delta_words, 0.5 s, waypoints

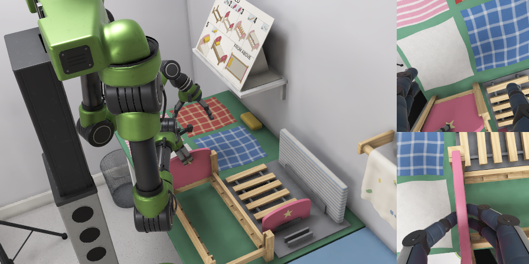R -135 1111 1288, 34 93 11, 40 -3 -92, 6, tips 0 -12 145, 12 11 146, -12 11 146. L -108 1058 1469, 0 100 0, 100 0 -1, 126, tips 0 75 145, 12 -74 147, -12 -74 147. Base. Camera 1292, -5 61 79, 100 8 0

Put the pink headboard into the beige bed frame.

R right 0 tipaway 0 open 25t500487500i500513500m500513500 L right 0 B500500500
